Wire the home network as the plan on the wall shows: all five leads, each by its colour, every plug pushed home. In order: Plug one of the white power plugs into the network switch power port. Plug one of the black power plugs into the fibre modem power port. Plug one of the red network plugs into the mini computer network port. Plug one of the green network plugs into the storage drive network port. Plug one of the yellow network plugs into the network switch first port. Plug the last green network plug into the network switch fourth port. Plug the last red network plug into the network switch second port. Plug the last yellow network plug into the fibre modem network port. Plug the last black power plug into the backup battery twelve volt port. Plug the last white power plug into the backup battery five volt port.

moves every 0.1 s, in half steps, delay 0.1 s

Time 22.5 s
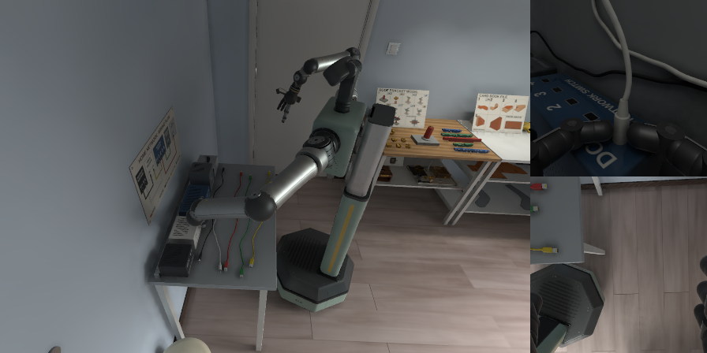C539 R537678617468595499499500600126t500425645i523574647m500574647r477574647e629600647 L440745475497570571499571430010t500516628i523422645m500488631r477422645e505654400

L549464492495502504500t500505501i500483490r500486492
L550446499495508509500t500501501i500484490r500487491
L544448536494512512500t500499500i500490493r500489491
L539464574493516514500i500493495r500491493
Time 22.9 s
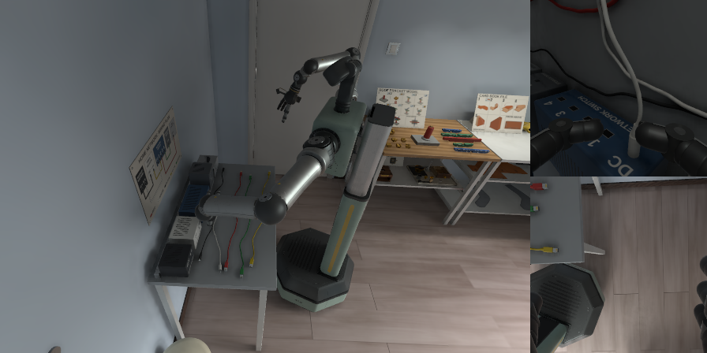C539 R538678617468595499499500600126t500425645i523574647m500574647r477574647e629600647 L450738474496572569495569428023t500522629i523403634m500481631r477405635e513649394

L534476596492518516500t500503500m500496500
L530480599491518518500t500507500m500493500r500497498
L528482602492518520500t500511501i500498498m500490499
L525488600492520520500t500512502m500489501e447508547
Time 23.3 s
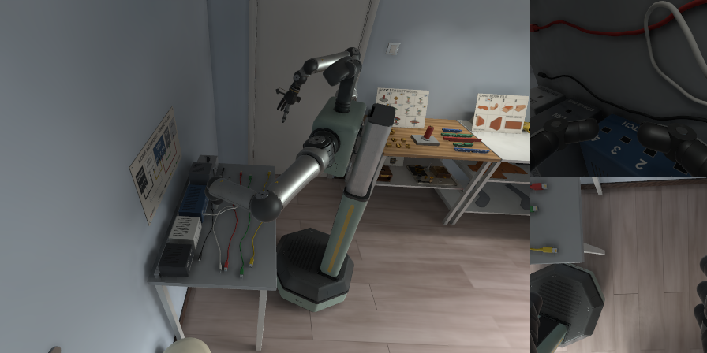C539 R537678618468595499499500600126t500425645i523574647m500574647r477574647e629600647 L456733495496576565477562425031t500525629i523399631m500476631r477397629e510650397

L518494601490520520500t500512507m500489507e441508557
L511496605489520521500t500512511m500488511e434510572
L510502604491522522500t500511512m500490512e434510581
L508500603491522522500m500494508e438508585
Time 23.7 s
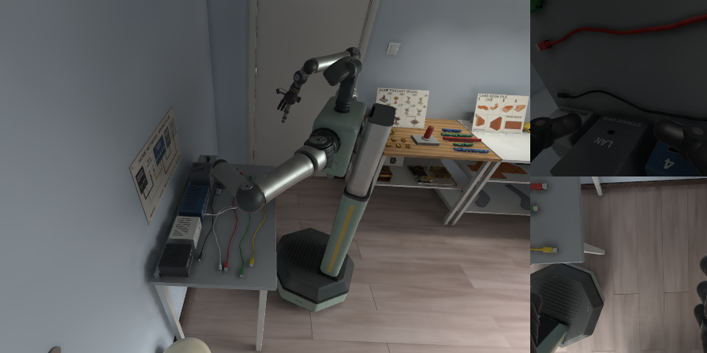C539 R537678617468595499499500600126t500425645i523574647m500574647r477574647e629600647 L458732518493580559458551425060t500539637i523399631m500461640r477397629e497652408

L507498605491520522500e442512596
L508498603492520520500e448508601
L509502601490520520500
L507502605489520521500
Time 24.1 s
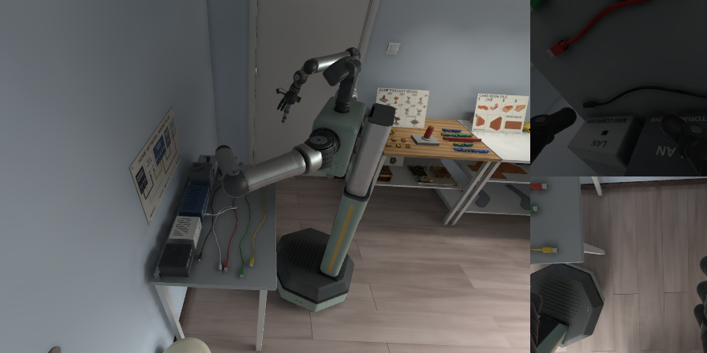C539 R538678617468595499499500600126t500425645i523574647m500574647r477574647e629600647 L459733540490583554439538431070t500545644i523399631m500457645r477397629e484653427

L508502603492518520500
L510502604492518520500
L508502598493516519500
L507504596492516516500e492492613
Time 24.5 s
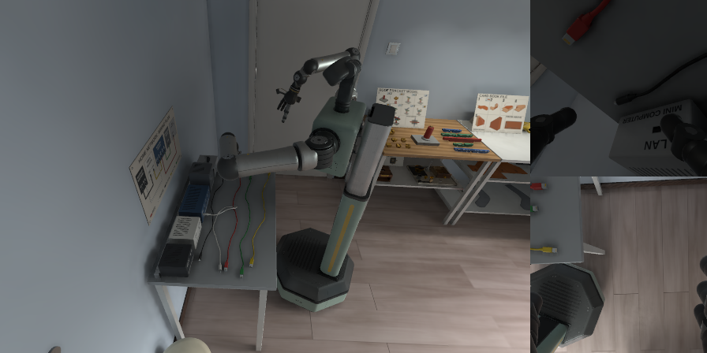C539 R538678618468595499499500600126t500425645i523574647m500574647r477574647e629600647 L459734563485585550425522438069t500544643i523399631m500457645r477397629e476654451

L502514580494512512500
L496526565496510512500
L491538536498508508500
L486540513499506506500
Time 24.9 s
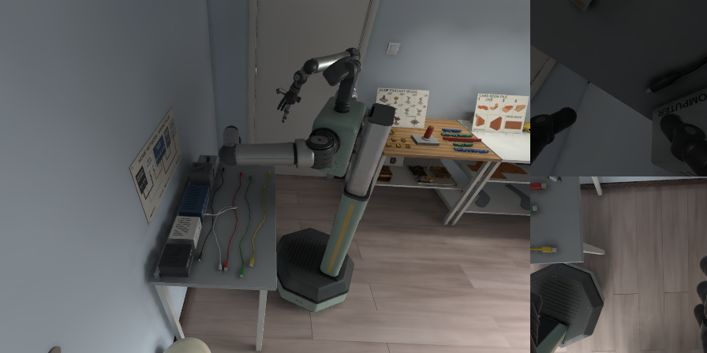C539 R538678618468595499499500600126t500425645i523574647m500574647r477574647e629600647 L458738580481586547418512444069t500544643i523399631m500457645r477397629e475654472

L487534500
L490526497
hold
L499502497
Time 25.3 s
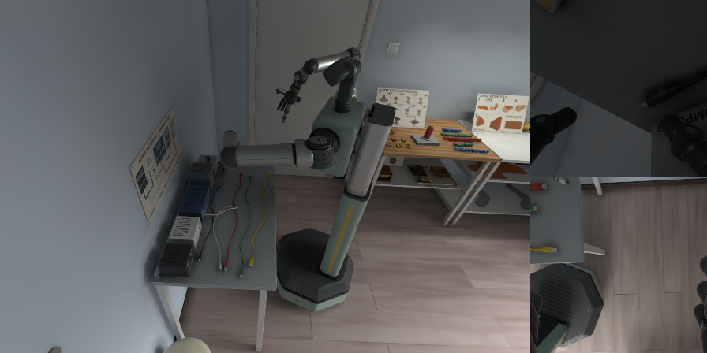C539 R538678618468595499499500600126t500425645i523574647m500574647r477574647e629600647 L455745580480586547417510446069t500544643i523399631m500457645r477397629e476658475

hold
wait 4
L500498496
hold
hold
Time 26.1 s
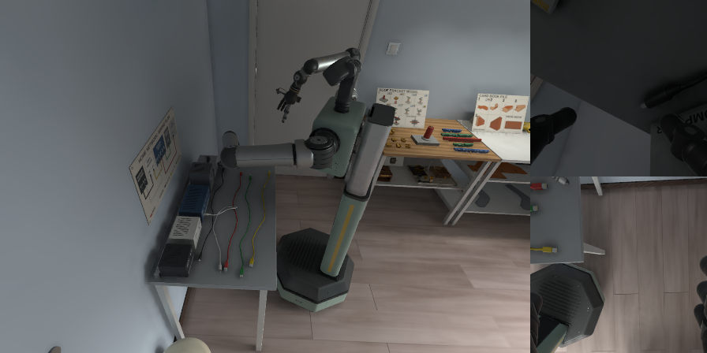C539 R538678618468595499499500600126t500425645i523574647m500574647r477574647e629600647 L455745580480586547417510446069t500544643i523399631m500457645r477397629e476659475

hold
L500512496500502500500
L502526492500504500500
L514522491500506500500
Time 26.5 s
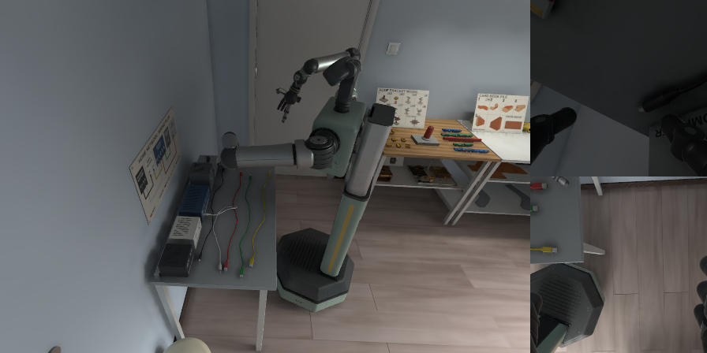C539 R538678618468595499499500600126t500425645i523574647m500574647r477574647e629600647 L455747580481586547416510446069t500544643i523399631m500457645r477397629e476659475

L528510494500506500500
L537502494500506500500
L539502495500506500500e499496497
L534502495501506498500
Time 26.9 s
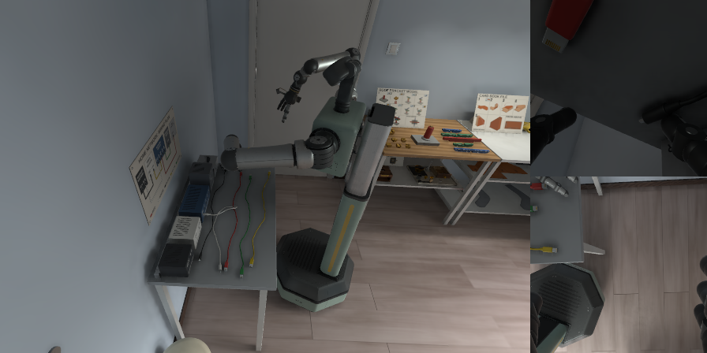C539 R538678618468595499499500600126t500425645i523574647m500574647r477574647e629600647 L461749579482586548414510450070t500545643i523399631m500457645r477397629e476661474

L527500496499506497500
L515496497494512499500
L504492497489522499500i500498498m500502498
L495492497487524498500m500505493
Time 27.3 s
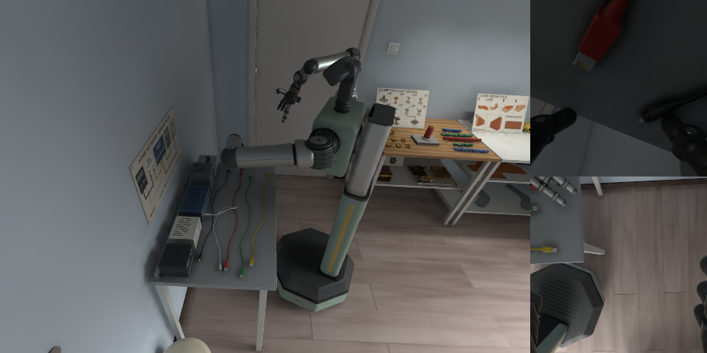C539 R538678618468595499499500600126t500425645i523574647m500574647r477574647e629600647 L465749579487588546410509457070t500545643i523399631m500457645r477397629e476659474

L493492496486524497500m500508488
L493496496486524497500m500509488
L493496496486524497500m500509492
L494500495485524499500m500510496
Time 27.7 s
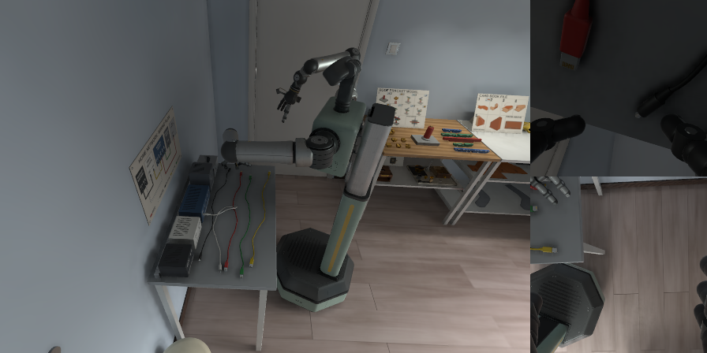C539 R538678618468595499499500600126t500425645i523574647m500574647r477574647e629600647 L464748578496592538404507473059t500545643i523400631m500468633r477397629e476655480

L494500495487524500500m500510499
L496500495487524498500m500505499
L494500495486524497500t500503501m500505500
L494500495485524499500t500499502i500499499m500507497r500501501
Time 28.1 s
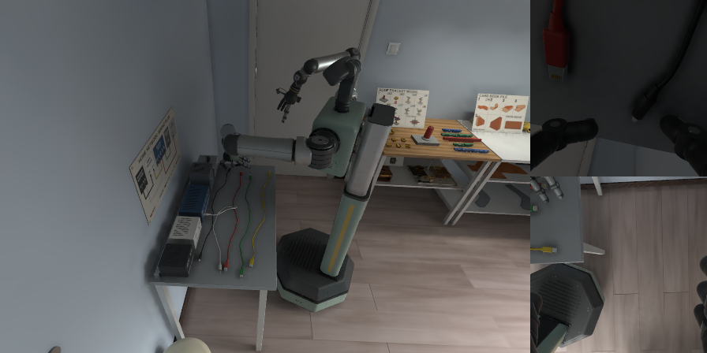C539 R538678618468595499499500600126t500425645i523574647m500574647r477574647e629600647 L462749577503596528401506491049t500544643i523400631m500477630r477397629e477652488

L496502495487524500500t500511502i500497498m500501500r500500499
L496502495487524500500t500506501m500500501
L494500495487524500500t500503500r500499499
L494502495485524499500t500501500
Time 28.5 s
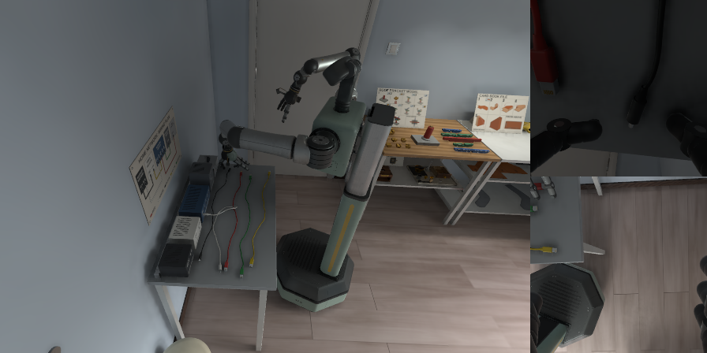C539 R538678618468595499499500600126t500425645i523574647m500574647r477574647e629600647 L461749577508598517401507508053t500550645i523399630m500480630r477400632e481649499

L496504494486524497500t500502500
L496506494487524498500
L494508495487522498500t500506502m500506498r500498498
L496508495492514498500t500493503i500505504m500519490r500501501
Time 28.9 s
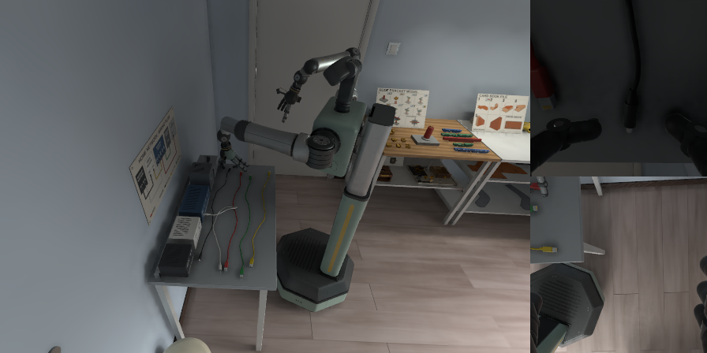C539 R538678618468595499499500600126t500425645i523574647m500574647r477574647e629600647 L459749575511599505404509525050t500548644i523398629m500480631r477399631e487648511

Lt500478500i500506505m500528480r500504503
Lt500472497i500506505m500525481r500507505
Lt500473495i500506505m500513492r500507505
Li500506505m500501505r500507505
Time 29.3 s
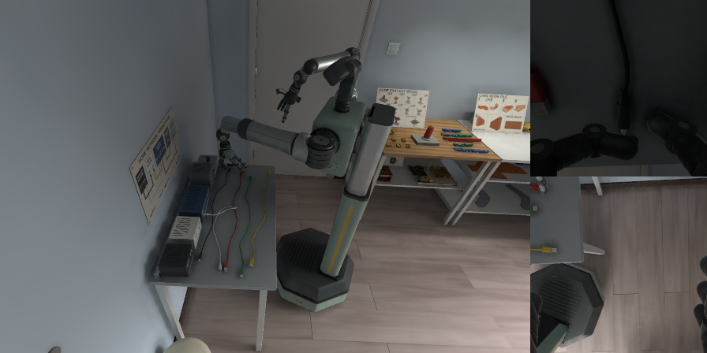C539 R537678618468595499499500600126t500425645i523574647m500574647r477574647e629600647 L458749576511599502405510529004t500529644i523403634m500507613r477405635e490649516

Lt500501496i500493494m500486515r500492493
Lt500490486m500484514r500490492
Lt500495488m500482511
Lt500499491i500497497m500485506
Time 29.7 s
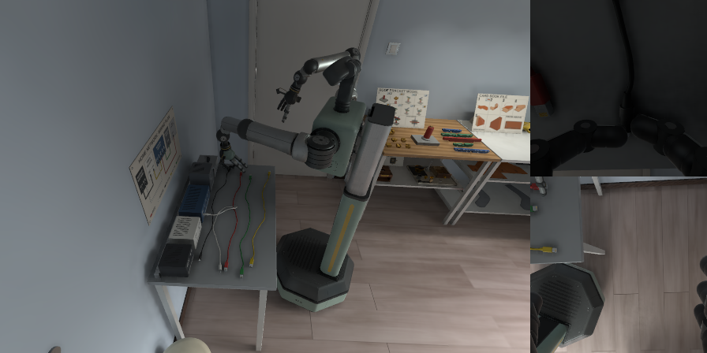C539 R538678618468595499499500600126t500425645i523574647m500574647r477574647e629600647 L458750575512599502405510529002t500516635i523399631m500496627r477400631e490649516

Lt500507496m500486503
hold
hold
hold
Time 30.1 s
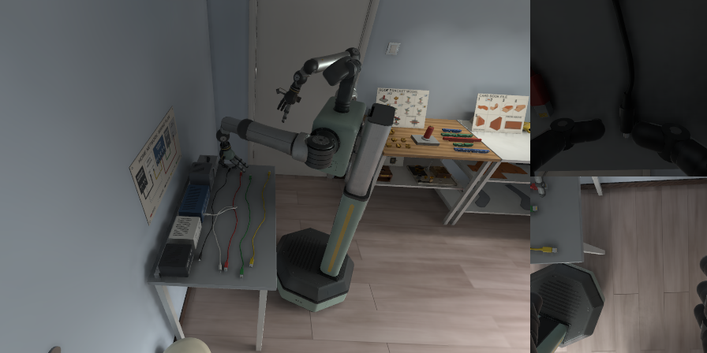C539 R538678618468595499499500600126t500425645i523574647m500574647r477574647e629600647 L458750575512599502405511529021t500520629i523398629m500481631r477398629e490649516

hold
L502504496498494499500t500499500m500502500
L501512498499488497500
L501516498499490497500
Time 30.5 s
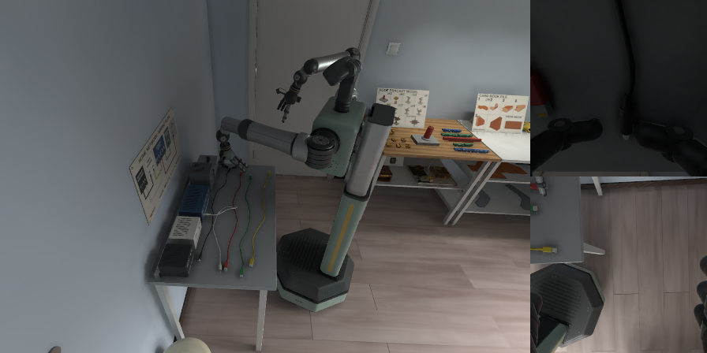C539 R538678618468595499499500600126t500425645i523574647m500574647r477574647e629600647 L458751575512599502404512526022t500521629i523398629m500481631r477398629e490650517

L501516498499492497500
L502514496
L503510495
L503506495
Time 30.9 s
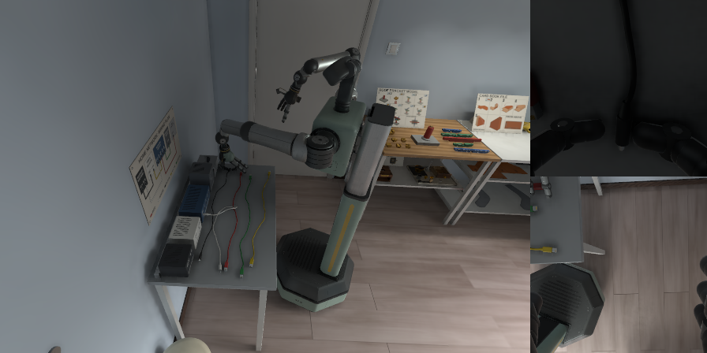C539 R538678618468595499499500600126t500425645i523574647m500574647r477574647e629600647 L458754576514599502403513521019t500519628i523398629m500482631r477398629e493654519

hold
Lt500501502
hold
Lt500502503
L504500493501506498500t500503503
L504498493501514498500
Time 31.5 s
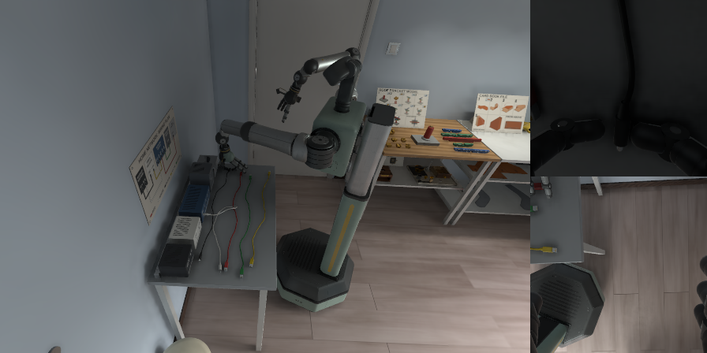C539 R538678618468595499499500600126t500425645i523574647m500574647r477574647e629600647 L458754576513599502403512521018t500518627i523398629m500482631r477398629e493654519

L504502493498516499500t500503503
L503504495500512500500
Lt500504503
hold
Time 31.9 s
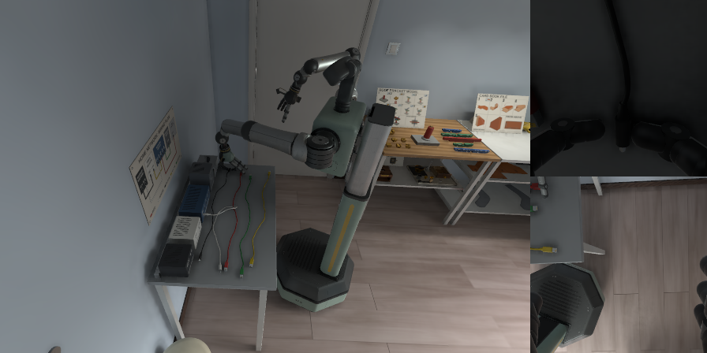C539 R538678618468595499499500600126t500425645i523574647m500574647r477574647e629600647 L458754575513599501406513530019t500519628i523398629m500482631r477398629e493654520

hold
hold
Lt500498501m500504500
L502500496500500500500t500496501m500505500
Lm500505500
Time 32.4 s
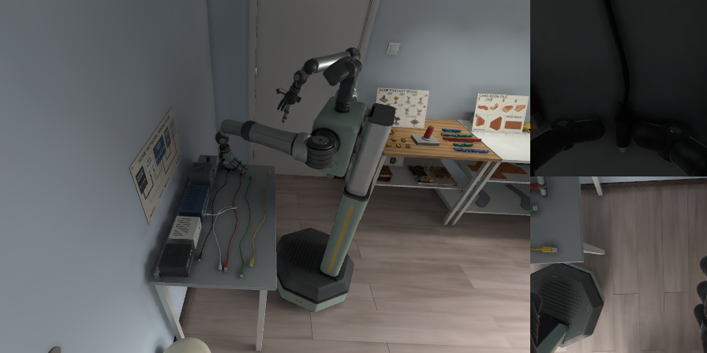C539 R538678618468595499499500600126t500425645i523574647m500574647r477574647e629600647 L458754575513599501406512531018t500518628i523398629m500483631r477398629e493654520

Lt500496501m500505500
Lt500497500m500505500
Lt500497500m500505500
Lt500498498i500501501m500506496
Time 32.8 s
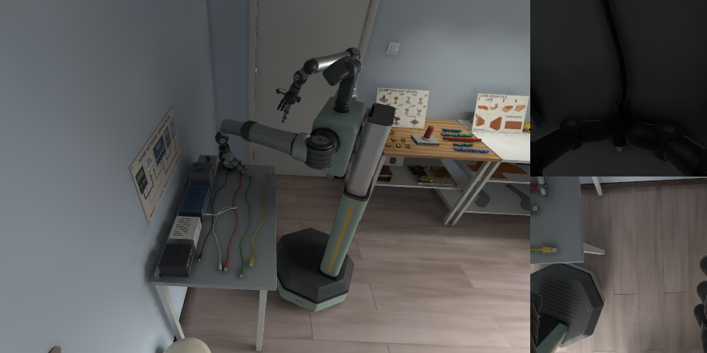C539 R538678618468595499499500600126t500425645i523574647m500574647r477574647e629600647 L457754575513599501406512531008t500514629i523398629m500488631r477398629e493653520

L503498495t500490493i500503503m500518487r500505504
L505478496500498500500t500483487i500505504m500527476r500506505
L505452496501494498500t500482486i500506505m500528476r500506505
L504426493503486495500t500481486i500506505m500529475r500506505
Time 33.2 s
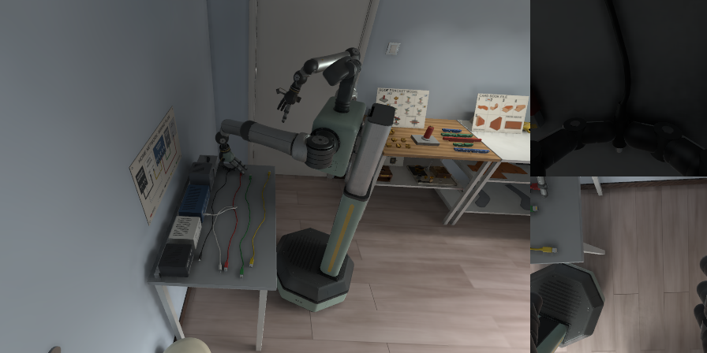C539 R538678618468595499499501600126t500425645i523574647m500574647r477574647e629600647 L458753575513599501406513530004t500513628i523400631m500491630r477401632e492652519

L505416482505478491500t500481487i500506505r500507505
L504420453507474490500i500507505r500507505
L503436420508470488500i500507504m500530475r500507504e434460370
Re496498500 L498458402508468488500i500507504r500507504
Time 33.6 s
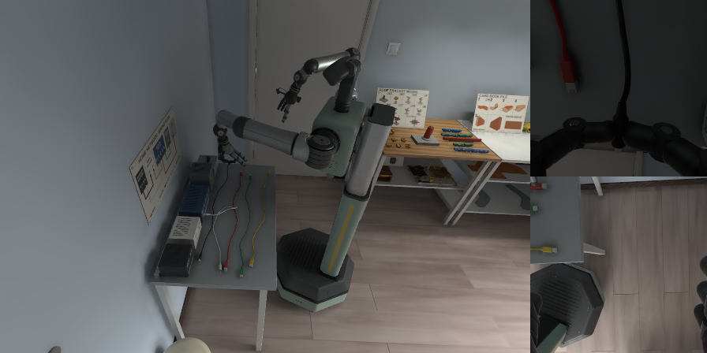C539 R538678618468595499499501600126t500425645i523574647m500574647r477574647e629600647 L459737571518598507403517517004t500512628i523407637m500491630r477409638e483642505

L498478395507466486500i500507504r500507504
L498492395507466486500i500507504r500507504
L495494401509466487500t500481486i500507504r500506503
L495500401507466486500e497516375
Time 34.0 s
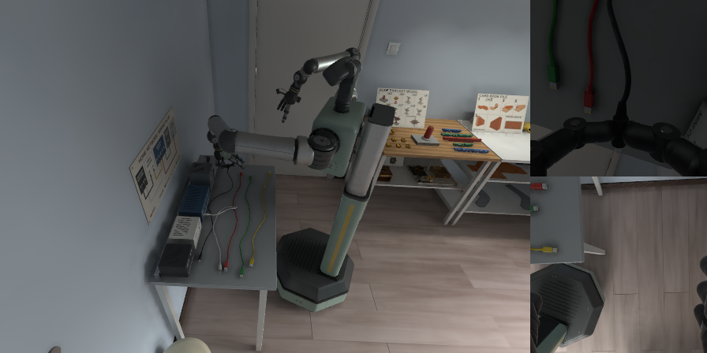C539 R538678618468595499499500600126t500425645i523574647m500574647r477574647e629600647 L459731550523595519403525493004t500512628i523416642m500491630r477417643e475641473

L494500402507466486500i500504502r500503501e508514383
L496500403507466486500e518514386
L495500405509466487500
L496502408509466487500
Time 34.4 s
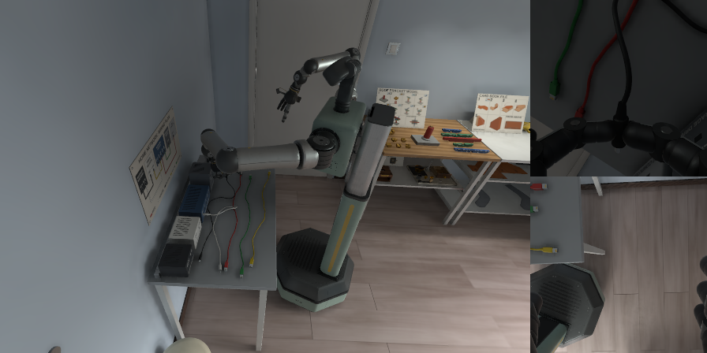C539 R538678618468595499499500600126t500425645i523574647m500574647r477574647e629600647 L459731530526591531411535471004t500512628i523421645m500491630r477422645e477644445

L495502410506468488500
L496502408506466488500
L497500409509466487500
L497500409509466487500
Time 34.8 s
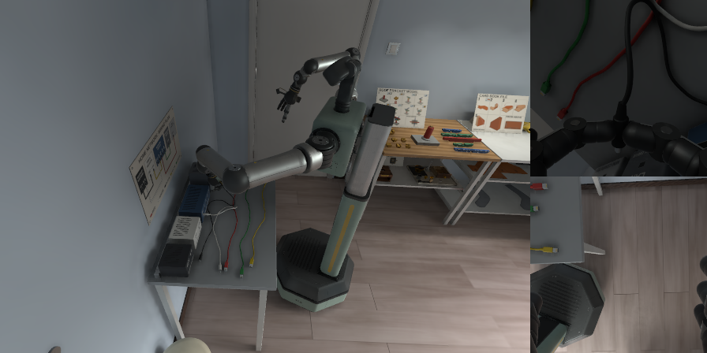C539 R538678617468595499499500600126t500425645i523574647m500574647r477574647e629600647 L458732510525587543425546452004t500512628i523422645m500491630r477422645e486647423

L496500408507466486500
L496502408507466486500
L497502406508466488500
L498500404508466488500
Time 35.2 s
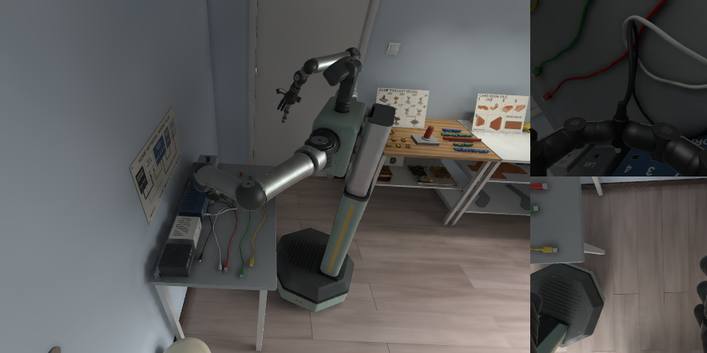C539 R538678617468595499499500600126t500425645i523574647m500574647r477574647e629600647 L458732490521581555445556438004t500512628i523422645m500491630r477422645e499648406

L498500402508466488500
L495502401509466487500
L491506399509466487500
L487514399506468488500
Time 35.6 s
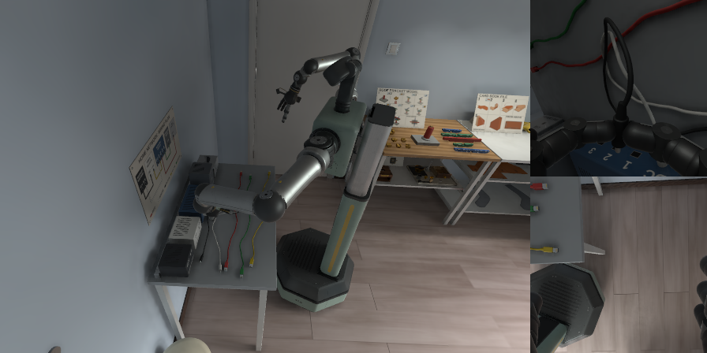C539 R538678617468595499499500600126t500425645i523574647m500574647r477574647e629600647 L457732469512575565467565431004t500512628i523422645m500491630r477422645e514647394

L482520403506470488500
L475528417507472490500
L470534435505476494500
L471534451503484495500
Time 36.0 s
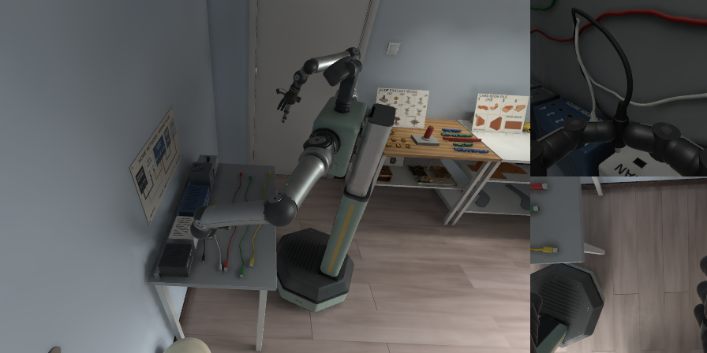C539 R538678617468595499499500600126t500425645i523574647m500574647r477574647e629600647 L453737448503571571489571430004t500512628i523422645m500491630r477422645e520646390

L473530466502492496500
L479524476
L487516482
L496506491
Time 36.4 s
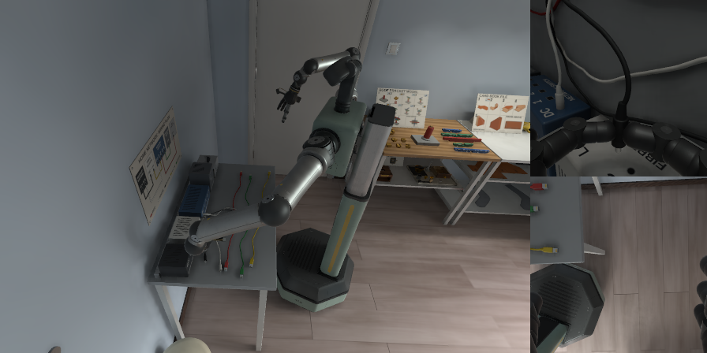C539 R537678617468595499499500600126t500425645i523574647m500574647r477574647e629600647 L447744439500569572496572431004t500512628i523422645m500491630r477422645e515649393

L501500498
hold
hold
hold
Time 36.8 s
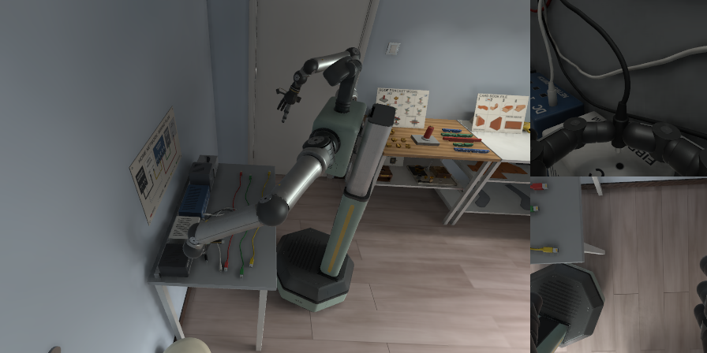C539 R538678617468595499499500600126t500425645i523574647m500574647r477574647e629600647 L447745438500569572496572431004t500512628i523422645m500491630r477422645e514650393

hold
hold
L503496504
hold
